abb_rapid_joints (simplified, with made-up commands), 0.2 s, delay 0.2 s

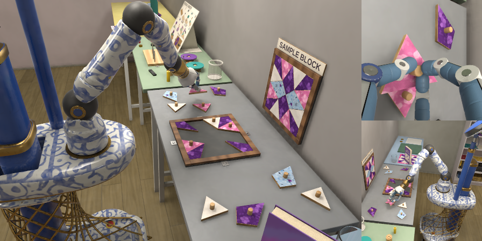R joints 7 33 43 117 45 -14 -4, 563 297 93, 58 44 -69, 80 -49 36, 9, tips 0 -15 146, 7 4 143, -12 8 146. Torso joints 499. Base. Camera 166 -861 685, 23 81 -55, 97 -26 2
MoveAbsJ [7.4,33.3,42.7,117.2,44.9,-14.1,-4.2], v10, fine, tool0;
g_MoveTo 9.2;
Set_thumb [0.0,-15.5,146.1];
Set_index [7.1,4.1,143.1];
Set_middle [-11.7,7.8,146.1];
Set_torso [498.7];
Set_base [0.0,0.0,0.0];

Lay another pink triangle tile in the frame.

MoveAbsJ [4.8,28.2,41.2,124.3,55.3,-26.3,2.9], v150, fine, tool0;
g_MoveTo 0.0;
Set_thumb [0.0,-11.0,144.2];
Set_index [7.5,4.0,143.4];
Set_middle [-8.0,2.2,143.7];
